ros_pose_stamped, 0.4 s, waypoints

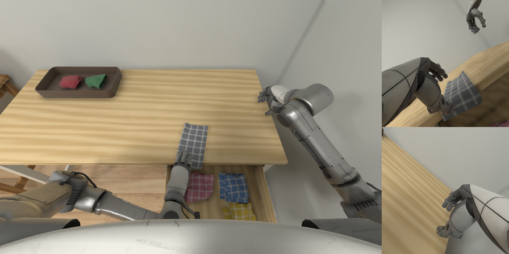R 590 -318 991, 16 2 -99, 98 14 17, 51, tips 13 17 134, 25 84 135, 7 84 135, -11 84 132. L 368 15 871, 66 -12 -74, -73 12 -67, 69, tips 12 -9 134, 25 -94 135, 6 -95 135, -11 -94 131. Base. Head 0 56. Camera 124 -1 1521, 56 0 -83, 0 -100 0
right_pose: {position: {x: 0.5900, y: -0.3183, z: 0.9910}, orientation: {x: 0.654, y: 0.752, z: 0.063, w: 0.054}}
right_gripper: {position: 0.0506}
right_thumb: {thumb_x: 0.0131, thumb_y: 0.0174, thumb_z: 0.1341}
right_index: {index_x: 0.0247, index_y: 0.0844, index_z: 0.1353}
right_middle: {middle_x: 0.0069, middle_y: 0.0840, middle_z: 0.1352}
right_ring: {ring_x: -0.0113, ring_y: 0.0842, ring_z: 0.1316}
left_pose: {position: {x: 0.3684, y: 0.0149, z: 0.8714}, orientation: {x: -0.603, y: 0.713, z: -0.275, w: 0.229}}
left_gripper: {position: 0.0687}
left_thumb: {thumb_x: 0.0119, thumb_y: -0.0094, thumb_z: 0.1339}
left_index: {index_x: 0.0248, index_y: -0.0939, index_z: 0.1353}
left_middle: {middle_x: 0.0064, middle_y: -0.0949, middle_z: 0.1353}
left_ring: {ring_x: -0.0114, ring_y: -0.0940, ring_z: 0.1314}
base: {forward: 0.0000, left: 0.0000, turn_left: 0.000}
head: {pan: 0.001, tilt: 0.976}

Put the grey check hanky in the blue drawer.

right_pose: {position: {x: 0.5902, y: -0.3187, z: 0.9908}, orientation: {x: 0.654, y: 0.752, z: 0.063, w: 0.055}}
right_gripper: {position: 0.0505}
right_index: {index_x: 0.0248, index_y: 0.0839, index_z: 0.1354}
right_ring: {ring_x: -0.0113, ring_y: 0.0838, ring_z: 0.1316}
left_pose: {position: {x: 0.3928, y: 0.0092, z: 0.8922}, orientation: {x: -0.625, y: 0.738, z: -0.196, w: 0.160}}
left_gripper: {position: 0.0680}
left_thumb: {thumb_x: 0.0122, thumb_y: -0.0087, thumb_z: 0.1339}
left_index: {index_x: 0.0248, index_y: -0.0924, index_z: 0.1353}
left_middle: {middle_x: 0.0064, middle_y: -0.0928, middle_z: 0.1353}
left_ring: {ring_x: -0.0114, ring_y: -0.0933, ring_z: 0.1316}
base: {forward: 0.0000, left: -0.0001, turn_left: 0.000}
